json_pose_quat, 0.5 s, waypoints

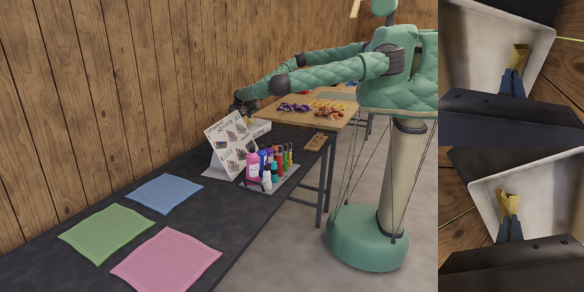R 882 -153 109, 24 -10 -97, -89 37 -26, 5. L 952 16 109, 24 -10 -96, 89 -37 26, 4. Base. Camera 421 1911 774, 30 -87 -39, -95 -31 -5
{"right": {"position": [0.882, -0.153, 0.109], "rotation": [0.074, -0.551, 0.824, -0.109], "gripper": 0.005}, "left": {"position": [0.952, 0.016, 0.109], "rotation": [0.109, 0.823, 0.552, 0.075], "gripper": 0.004}, "base": [0.000, 0.000, 0.000]}

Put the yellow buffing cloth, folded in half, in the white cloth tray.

{"right": {"position": [0.836, -0.134, 0.071], "rotation": [0.073, -0.551, 0.824, -0.108], "gripper": 0.006}, "left": {"position": [0.905, 0.036, 0.071], "rotation": [0.108, 0.824, 0.551, 0.076], "gripper": 0.000}}
